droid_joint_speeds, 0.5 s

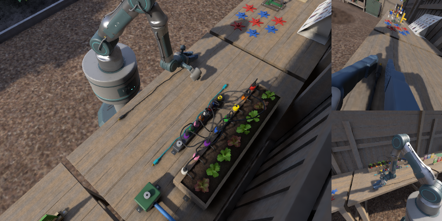R joints -28 35 133 113 61 5, 368 405 40, 0 91 -40, 99 4 10, 23. Torso joints 66. Base. Camera 944 -373 987, -38 34 -86, 68 73 -1

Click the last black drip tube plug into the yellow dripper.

[0.00, 0.11, -0.01, 0.05, 0.04, -0.10, 0.78, 0.000, 0.000, 0.000, 0.000]
